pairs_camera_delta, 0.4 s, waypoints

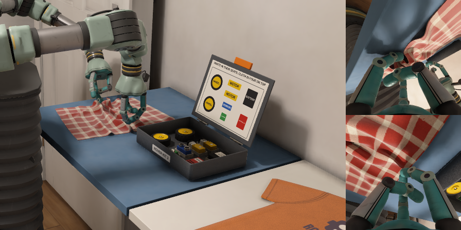R -133 15 1782, -6 93 36, 56 33 -76, 10, tips 0 28 100, 5 -1 143, -6 3 144. L -236 -53 1987, 23 92 -31, 96 -17 21, 59, tips 0 -28 103, 7 -4 148, -66 -38 147. Base. Camera 1494, 6 -93 -37

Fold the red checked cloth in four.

R: position x=+0 y=+0 z=+0 grip=-10 thumb thumb_x=+0 thumb_y=+0 thumb_z=+0 index index_x=-4 index_y=+2 index_z=-1 middle middle_x=+6 middle_y=-3 middle_z=-3 | L: position x=+18 y=+13 z=-28 rotation rx=+0.4 ry=-0.3 rz=+0.1 grip=+1 thumb thumb_x=+0 thumb_y=+0 thumb_z=+0 index index_x=+2 index_y=+0 index_z=+0 middle middle_x=+0 middle_y=+0 middle_z=+0 | base forward=+0 left=+0 turn_left=+0.0
